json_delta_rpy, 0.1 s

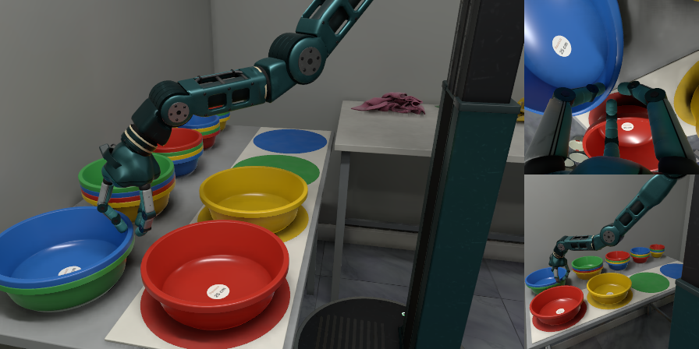R 519 386 92, 7 5 -100, -86 -51 -9, 23, tips 0 -20 152, 17 10 153, -17 10 153. Base. Camera 119 992 495, 22 -89 -40, -97 -24 -1

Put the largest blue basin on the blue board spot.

{"arm": {"position": {"x": -0.3, "y": 0.1, "z": -1.5}, "grip": 0.10, "thumb": {"thumb_x": 0.0, "thumb_y": -1.1, "thumb_z": 0.0}, "index": {"index_x": -1.9, "index_y": -1.1, "index_z": 0.1}, "middle": {"middle_x": 1.9, "middle_y": -1.1, "middle_z": 0.0}}}
